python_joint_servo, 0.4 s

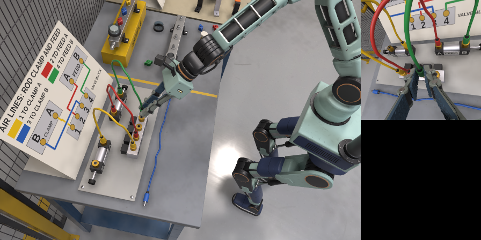R joints 10 42 57 101 120 -22 41, 563 400 146, 40 51 -76, 64 -75 -17, 15. Torso joints 330. Camera 276 804 936, 19 -47 -86, -85 -52 10
arm.servo_j([0.166, 0.735, 1.003, 1.762, 2.096, -0.379, 0.724])
arm.gripper.move(0.015)
torso.move(0.330)

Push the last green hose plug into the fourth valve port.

arm.servo_j([0.180, 0.732, 0.921, 1.805, 1.914, -0.222, 0.624])
arm.gripper.move(0.007)
